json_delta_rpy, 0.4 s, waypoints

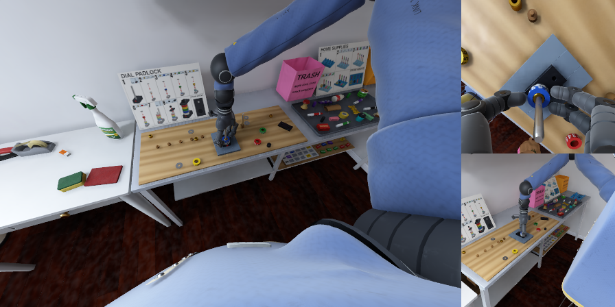R 662 -109 49, -1 0 -100, 73 -68 -1, 39, tips 0 -32 159, 15 30 160, -15 29 160. Base. Camera 130 -20 637, 60 -13 -79, -21 -98 0

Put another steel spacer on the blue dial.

{"arm": {"position": {"x": 0.4, "y": -0.3, "z": 47.4}, "grip": 0.24, "thumb": {"thumb_x": 0.0, "thumb_y": 2.1, "thumb_z": 0.0}, "index": {"index_x": 0.0, "index_y": -1.4, "index_z": 0.0}, "middle": {"middle_x": 0.0, "middle_y": -1.4, "middle_z": 0.0}}, "base": {"forward": 0.1, "left": 0.0, "turn_left": 0.0}}
